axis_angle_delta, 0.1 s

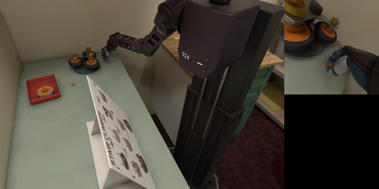R 79 -709 24, 0 1 -100, 13 -99 -1, 7, tips 13 30 104, 20 48 105, 5 50 105, -8 34 53, -17 32 48. Base. Camera 629 372 746, -47 -60 -65, -80 61 2

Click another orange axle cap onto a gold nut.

position: 0.4 -0.2 2.7; rotation: 0.12 -0.10 -0.99 0.5; gripper: 0.0; thumb: 0.1 1.1 -0.4; index: -0.1 -0.7 -0.2; middle: 0.0 -0.7 -0.3; ring: 0.0 0.0 -0.2; little: 0.0 0.0 -0.1
base: 0.0 0.0 0.0
